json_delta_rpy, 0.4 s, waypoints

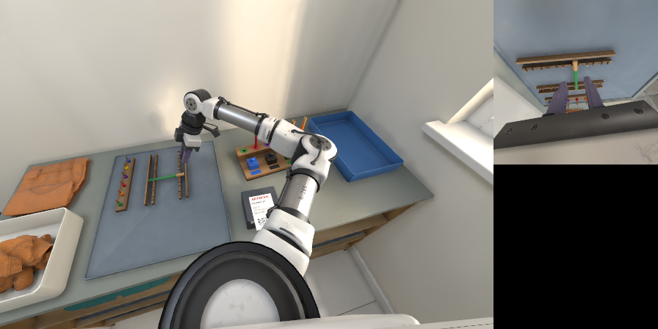R 721 191 941, -13 40 -90, -94 -33 -1, 30. Base. Camera 246 -6 1463, 62 -5 -78, -7 -100 0

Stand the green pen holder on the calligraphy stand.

{"arm": {"position": {"x": -17.7, "y": 70.7, "z": -41.3}, "rotation": {"roll": 18.0, "pitch": 6.0, "yaw": -8.7}}, "base": {"forward": -0.4, "left": 0.2, "turn_left": 0.0}}
